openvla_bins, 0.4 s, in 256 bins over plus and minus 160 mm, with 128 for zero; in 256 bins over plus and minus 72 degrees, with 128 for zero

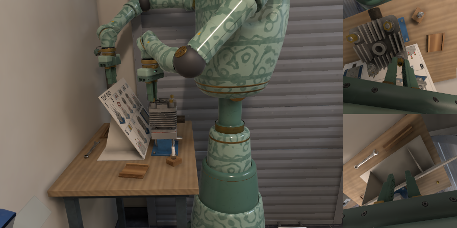R -281 -158 1229, 4 95 31, 38 -30 87, 24. L -74 -65 1026, 4 95 31, -54 28 -80, 13. Base. Camera 485, -4 -95 -31

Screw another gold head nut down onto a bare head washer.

128 128 128 128 128 128 55 128 129 128 128 138 131 22 128 128 128
